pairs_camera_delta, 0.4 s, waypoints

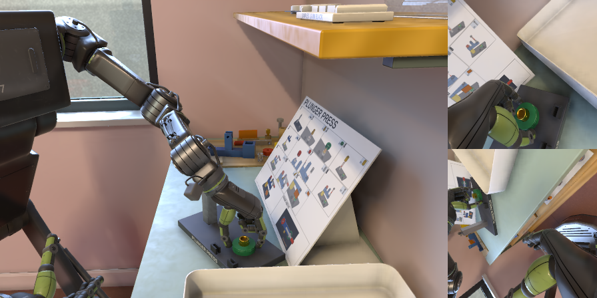R -258 198 613, 5 -52 85, 47 77 44, 96, tips 15 -12 123, 21 106 124, 4 106 125, -13 107 122, -28 104 102. L 43 201 758, 3 93 37, -100 0 8, 31, tips 15 -15 124, 15 -78 126, 6 -43 74, -10 -40 66, -21 -39 59. Base. Camera 504, -3 -93 -37

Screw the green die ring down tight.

R: position x=+0 y=+0 z=+0 rotation rx=-0.3 ry=+0.2 rz=-0.4 | L: position x=+0 y=+0 z=-1 rotation rx=-0.2 ry=+0.4 rz=+0.2 grip=-19 thumb thumb_x=+2 thumb_y=-30 thumb_z=-7 index index_x=+4 index_y=+31 index_z=-8 middle middle_x=+0 middle_y=+0 middle_z=-3 ring ring_x=+0 ring_y=+0 ring_z=-3 little little_x=+0 little_y=+0 little_z=-2 | base forward=+0 left=+0 turn_left=+0.0
